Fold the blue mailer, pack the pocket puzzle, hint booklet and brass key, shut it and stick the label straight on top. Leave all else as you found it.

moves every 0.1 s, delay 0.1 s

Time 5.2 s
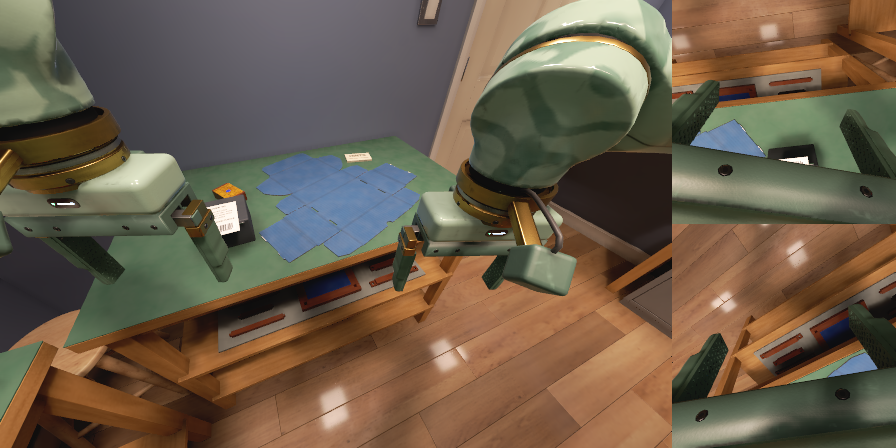C542 R532564287500600499400500497110e604516280 L451552282500600500400500497110e382506264

hold
R500497499 L500497499
R500491499e500492497 L500491498e501487493
R500483498501500500500e500484494 L500483498501500500500e502476489
R500476497e499476491 L500476497e502469487
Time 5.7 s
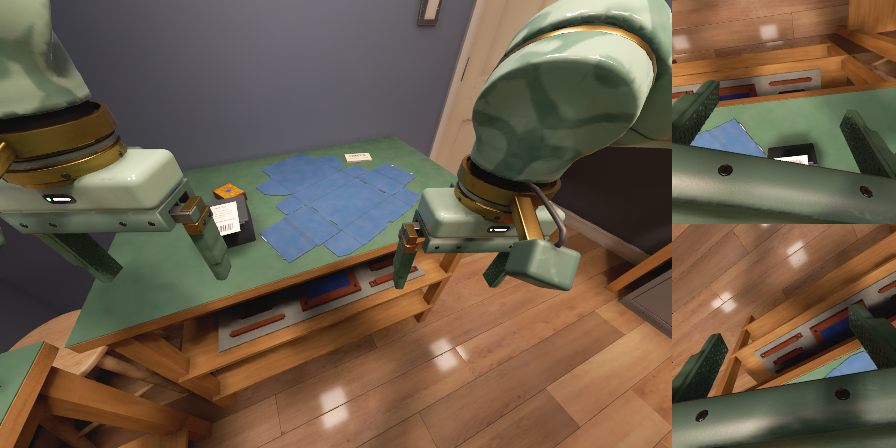C542 R532563288500600500400500497110e604515279 L451551283500600501400500497110e382504262

R500472498e499472490 L500472498e503467487
R500472500e499472490 L500472499e504468488
R500474500e499474491 L500474500e503471490
R500476499e499475491 L500476500e503473491
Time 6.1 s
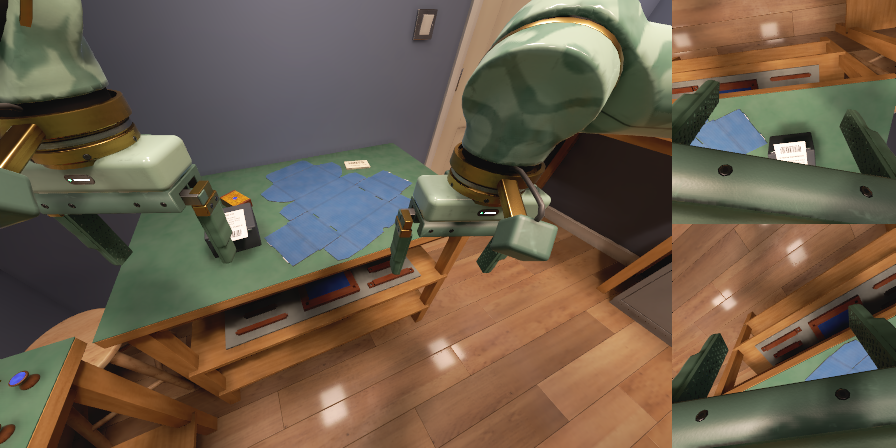C542 R532563293500600500400500497110e603515281 L451550288500600501400500498110e384501263

R500478499e499476492 L500478500e503475492
R500480500e499478493 L500480500e503477493
R500481501e499480494 L500481500e503478494
R500481501e499479494 L500481500e503477494
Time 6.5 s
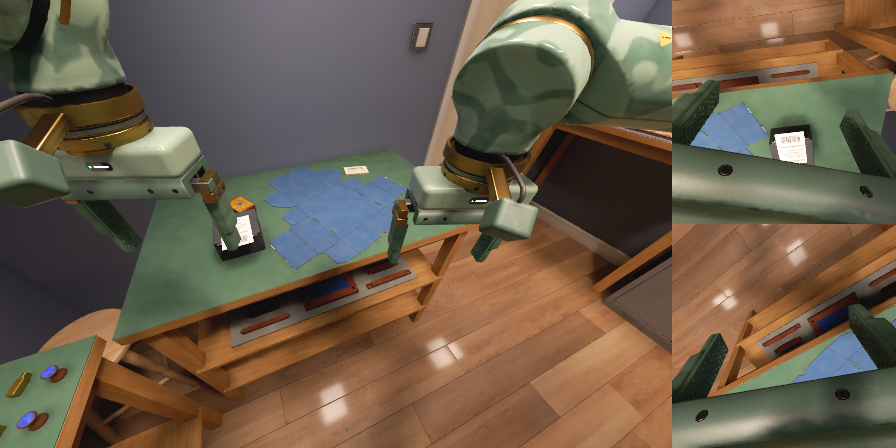C542 R532563297500600500400500497110e603514282 L451550293500600501400500498110e385500264

R500481500e499478494 L500481500e503476494
R500485500e499480494 L500484501e503478496
R500491500499500500500e499487497 L500491501e502485497
L500498501e501494499
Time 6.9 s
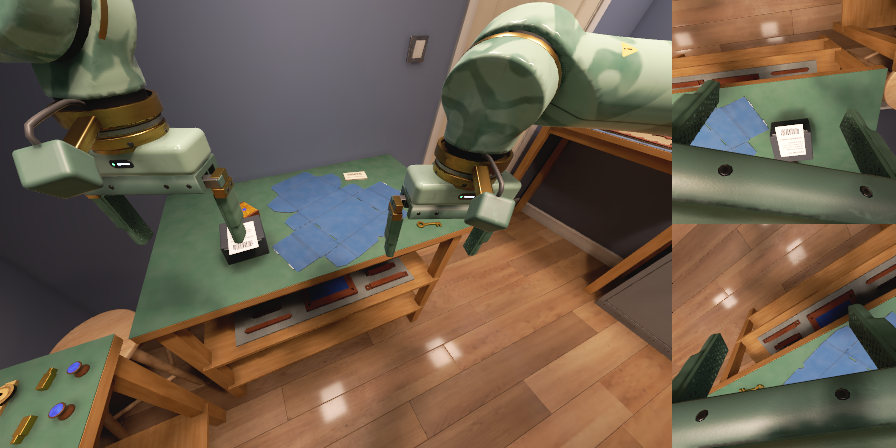C542 R532565302500600500400500497110e602515284 L451553297500600501400500498110e386500266

R500500500 L500501501499500500500
L500499500
hold
hold
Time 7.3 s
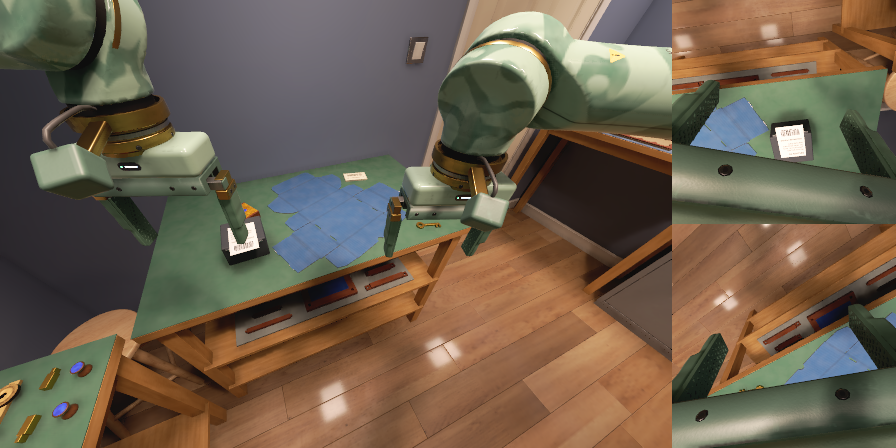C542 R532566302500600499400500497110e602515284 L451553297500600500400500498110e386500266

R500499500500500500460 L502522502501500499460
R500499500500500500460 L504545506501500498460
R500500500500500500461 L504556508500500498460
L504556508500500497485
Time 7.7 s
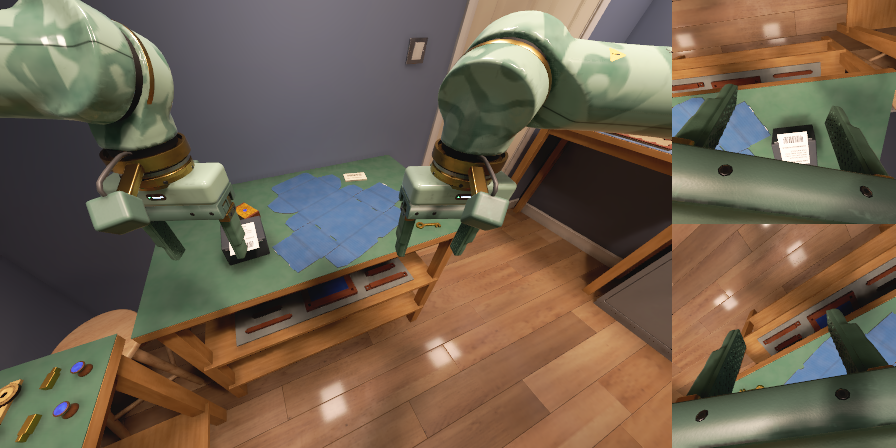C542 R532566302500600499400500497067e602515284 L452568299502600500400502497070e385508271

L505556507
L505556507501500497500
L505556508501500497500
L504552507501500497500
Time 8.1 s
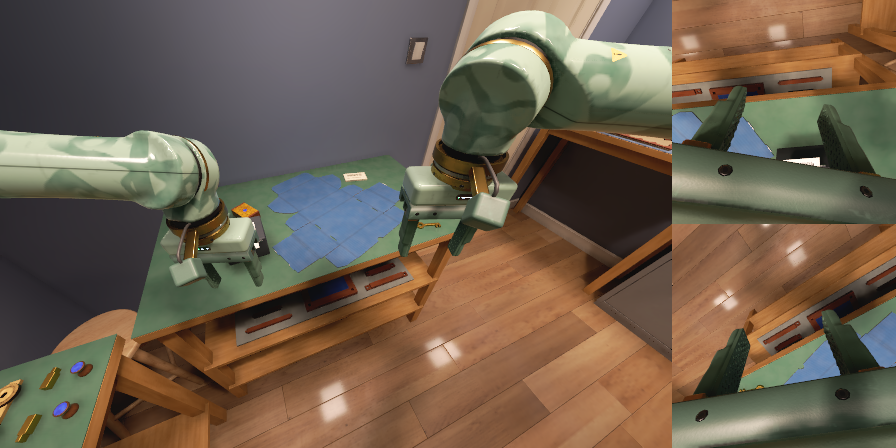C542 R532566302500600499400500497067e602515284 L454592303505600500400505497066e385522278

L503533504
hold
R500499499
hold
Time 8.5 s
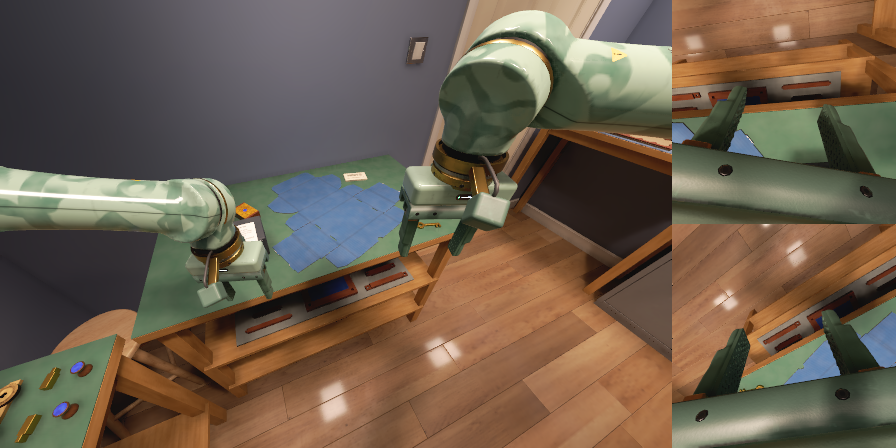C542 R532566302500600499400500497067e602515284 L454600304507600501400507498066e385527280

hold
L500500500
hold
R498500498500501501500
R495501497499502503500
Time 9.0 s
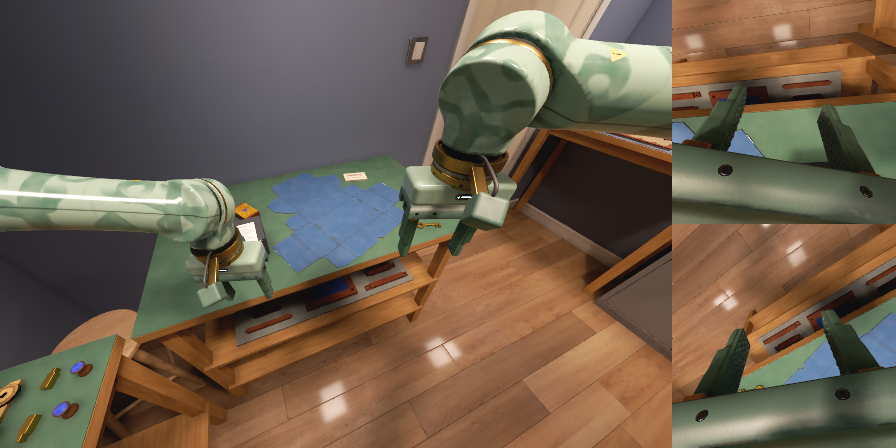C542 R532566301499600499400499498067e602515284 L454601304507600501400507498066e385528280

R491501495497504505500e502502500
R488502492495505507500e501502500
R483501490493507509500e502502500
R479501487491510512500e502505500
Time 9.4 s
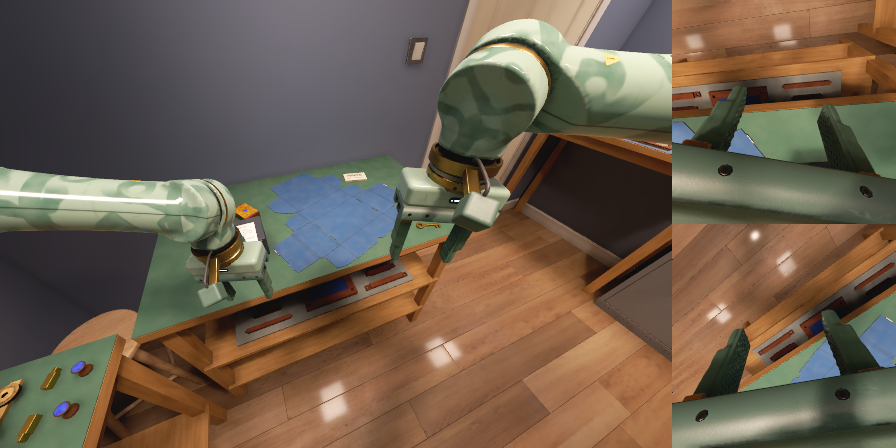C542 R526567299490599493401490506067e602516284 L454601304507600501400507498066e385528280

R475499486489512514500e503506500
R472497484486514515500e504507500
R468492483483517517500e502508501
R464488482480521518500e504509500
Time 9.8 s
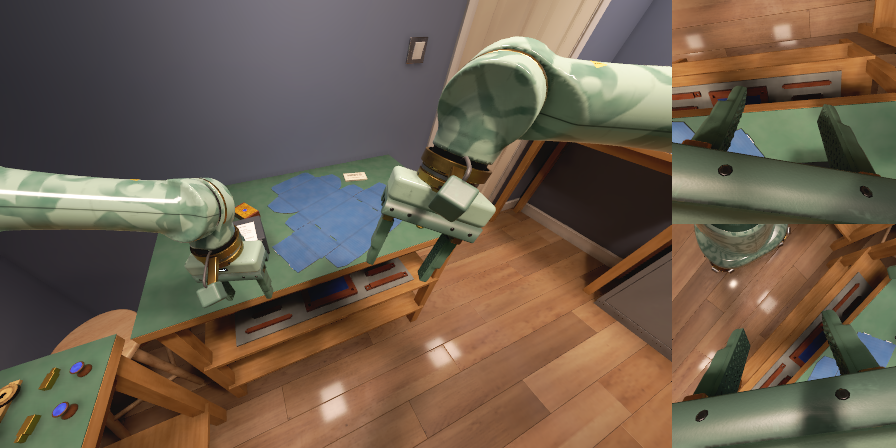C542 R515565292467592479408473529067e603518285 L454600304507600501400507498066e385527280

R462481483476524519500e505509500
R461476485472527520500e505512500
R461469491467529520500e507512499
R463463498462531520500e504514500
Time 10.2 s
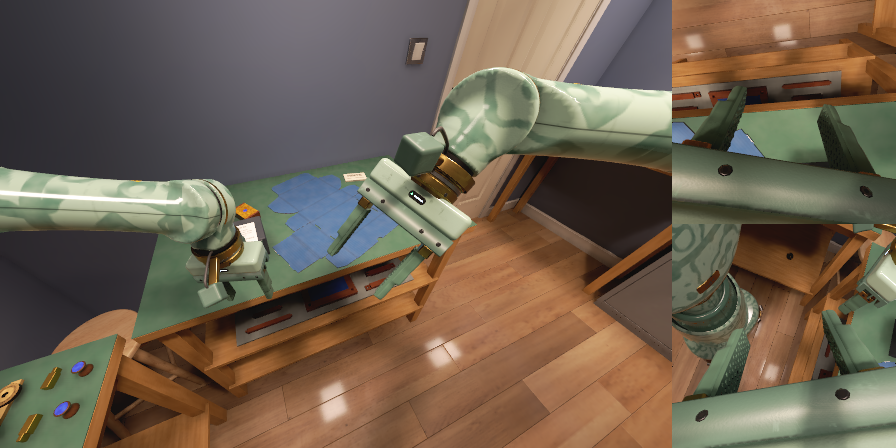C542 R499556286434567466435472571067e604522285 L454601304507600501400507498066e385528280

R465458508457533519500e504513500
R470456517453535518500e506515499
R476457530448536518500e507514498
R484460542444536518500e506514498
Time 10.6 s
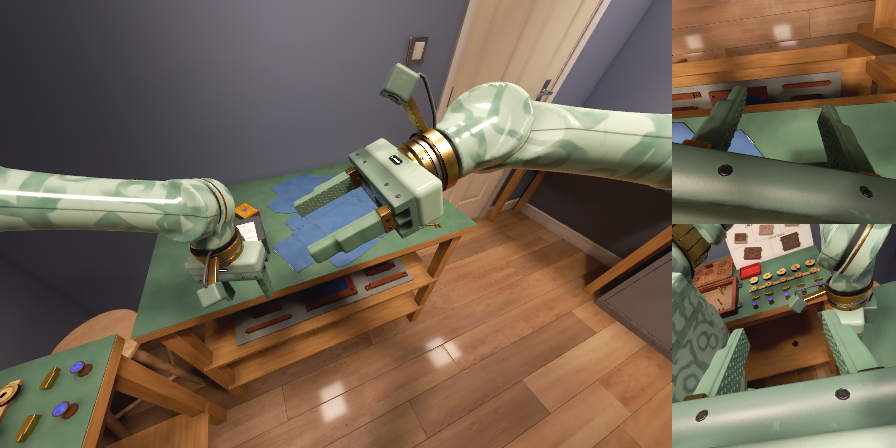C542 R486538293407526475480520596067e606527285 L454600304507600501400507498066e385527280

R493469554441536517500
R502480562438535517500
R511493566436535517500
R517507565433534517500
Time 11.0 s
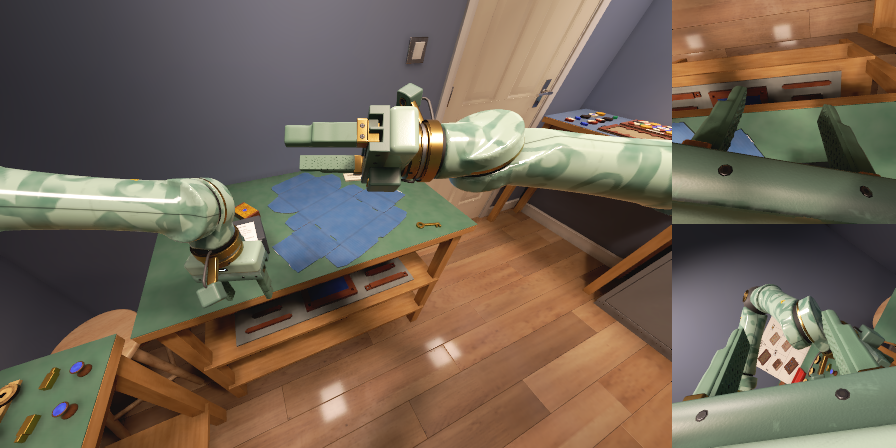C542 R486530318401498517506588547067e608532284 L454600304507600501400507498066e385527280

R520521558432532517500
R523534549433531517500
R526546539434532517500
R529555528436533515500e499510501
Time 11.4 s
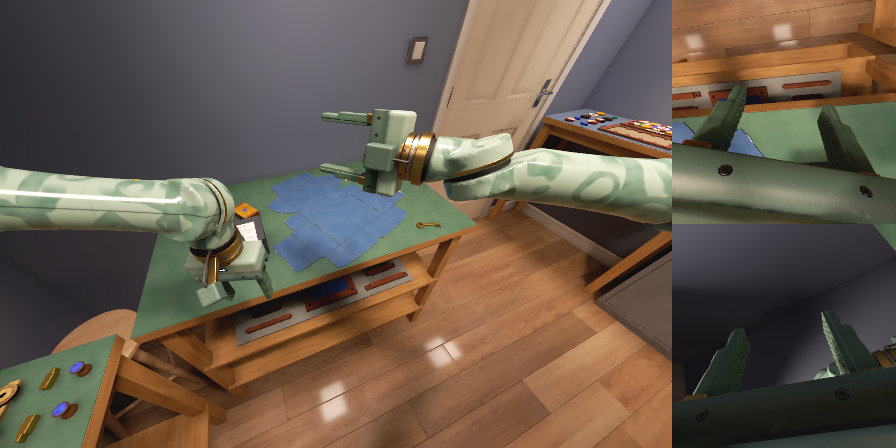C542 R495543339418513556483588455067e608537284 L454600304507600501400507498066e385527280

R530561515440533513500e499507501
R531563503444533510500e499506501
R531563492447533507500e498508502
R531559482451532505500e498507501
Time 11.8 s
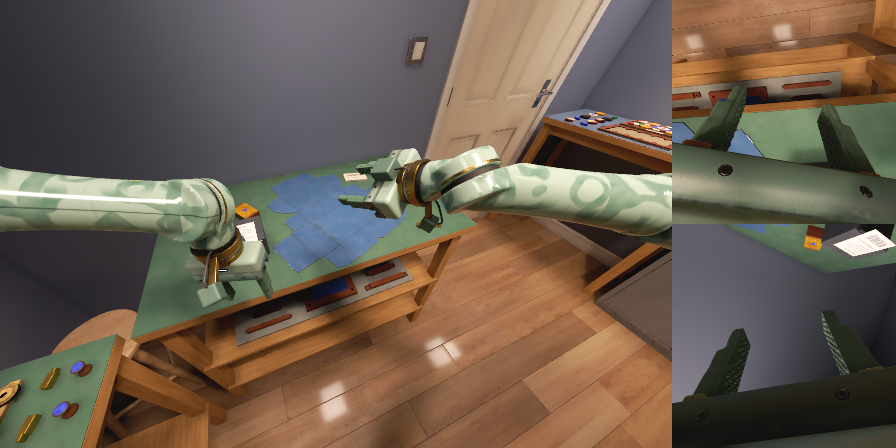C542 R508569341442553562442527423067e608541284 L454600304507600501400507498066e385527280

R530554473456531502500e498506501
R529548467460529498500e499505501
R527541464464526496500e497505502
R525533463468524494500e497505502
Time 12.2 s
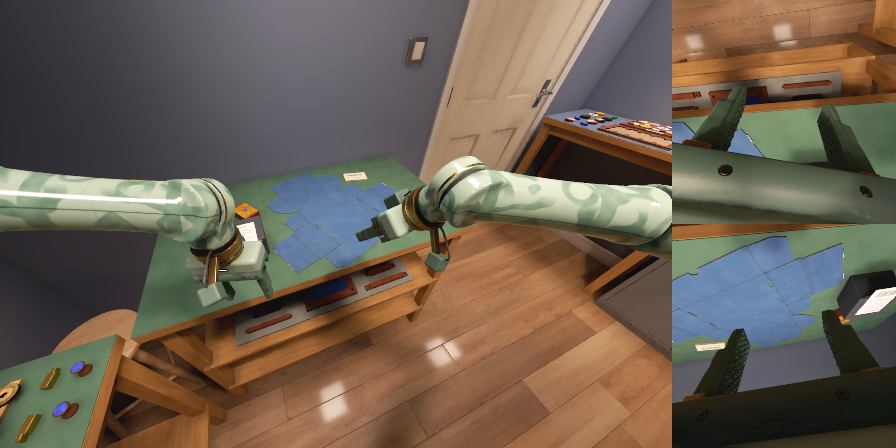C542 R519589329464584541414488450067e608544284 L454600304507600501400507498066e385528280

R524526464472522493500e498505501
R522520466476519492500e498504501
R519516469480516492500e499504501
R516511473483513493500e499504501
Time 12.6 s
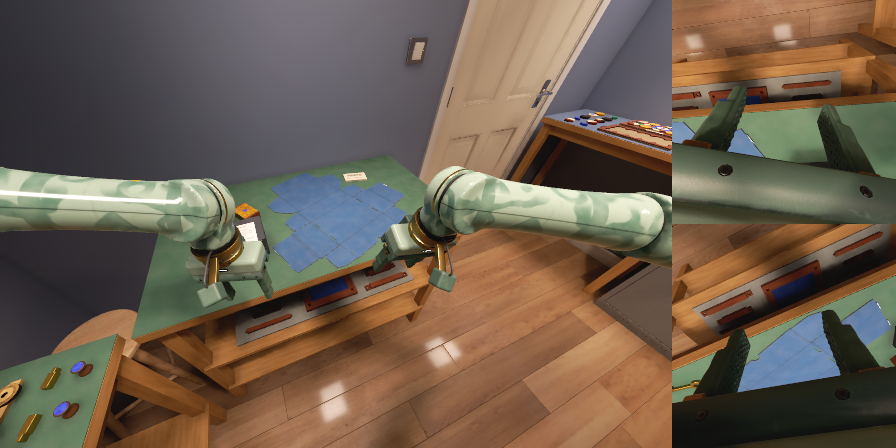C542 R529598315482597517403485481067e608546285 L454601304507600501400507498066e385528280

R514508476486511493500e499503501
R512505481489508494500e498502501
R508503485492506495500e499502501
R505502490494504497500e499501501
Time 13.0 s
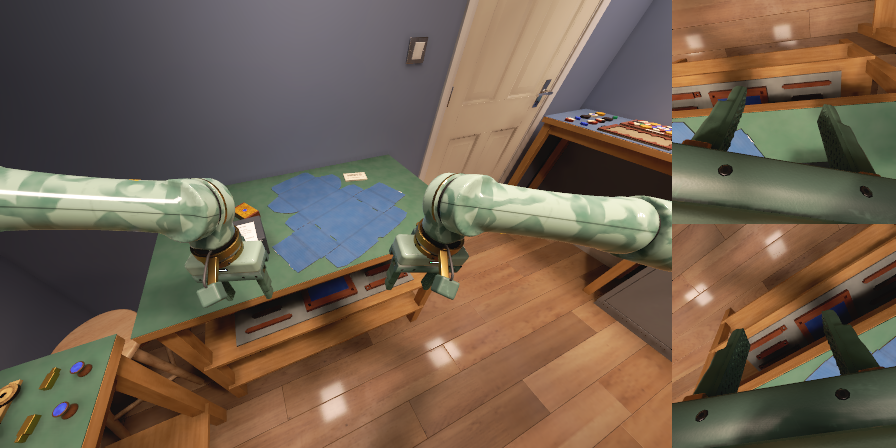C542 R534601307491600503400491495067e608547285 L454600304507600501400507498066e385527280

R503501494497502498500e498500501
R502499498499501499500
hold
hold
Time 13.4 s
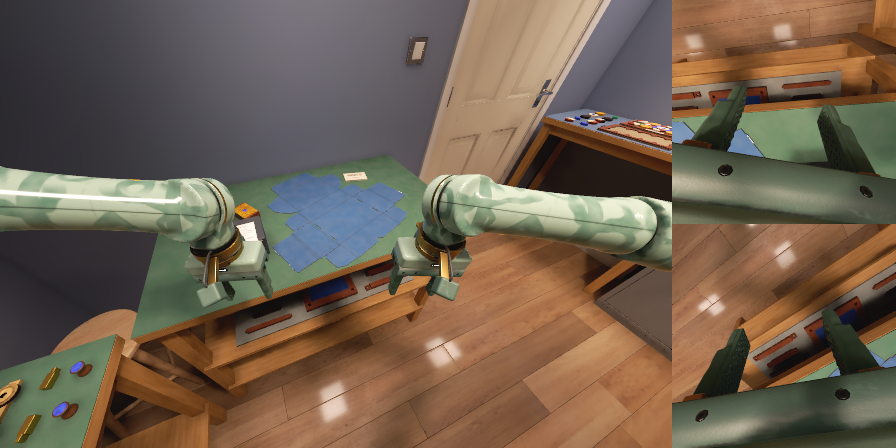C542 R534601306493600500400493498067e607547285 L454600304507600501400507498066e385527280

R500500500
B501498502
B503493506
B506486511
B509479517
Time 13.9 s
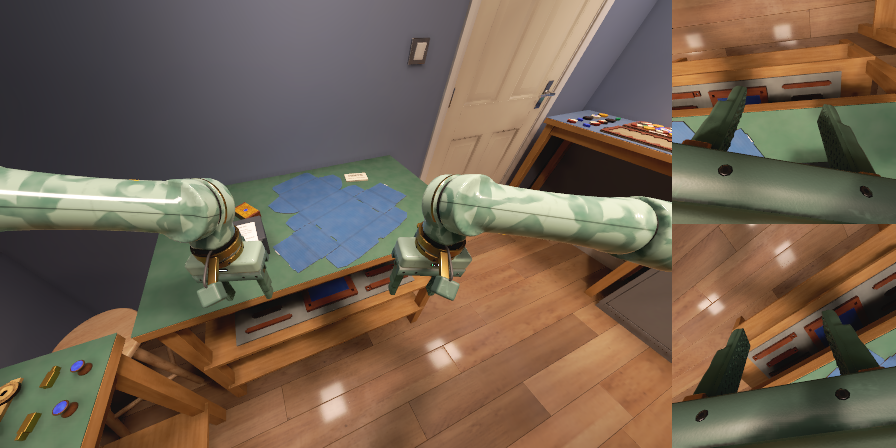C542 R535601306493600500400493498067e608547285 L455600304507600501400507498066e386528280

B512471523
B515465528
B518459533
B521454538
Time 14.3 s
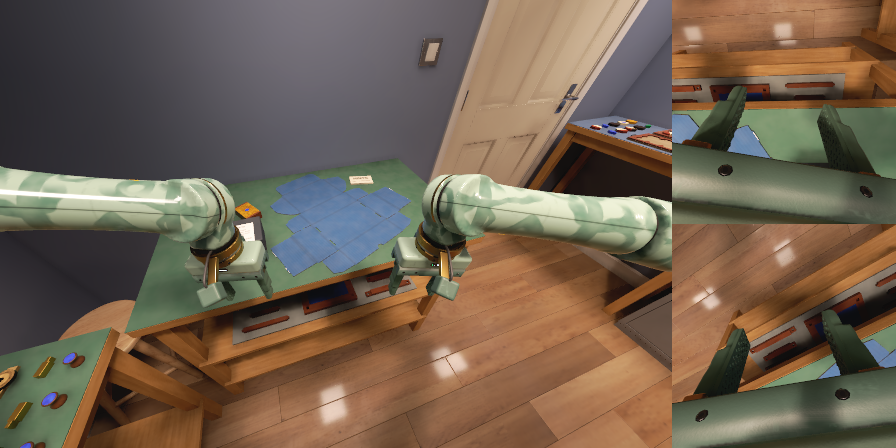C542 R534601306493600500400493498067e608547285 L454600304507600501400507498066e385528280

B523448542
B525444546
B527440549
B529438551
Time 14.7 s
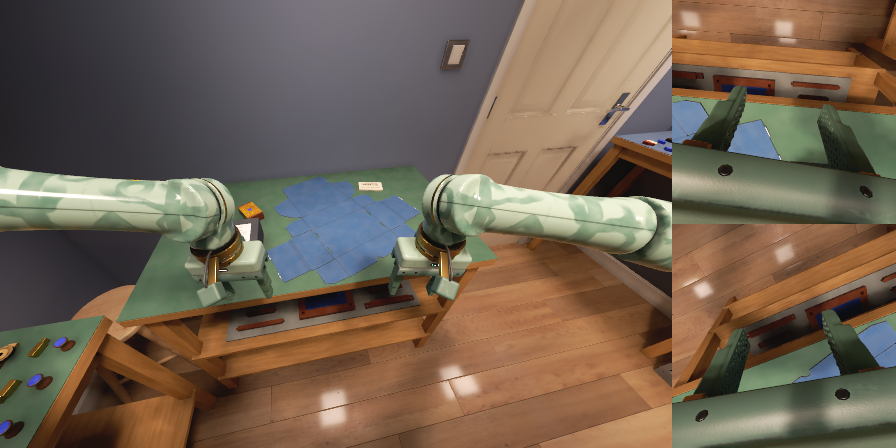C542 R534601306493600500400493498067e607547285 L454600304507600501400507498066e385528280

B530435553
B531434555
B532433555
B531433555
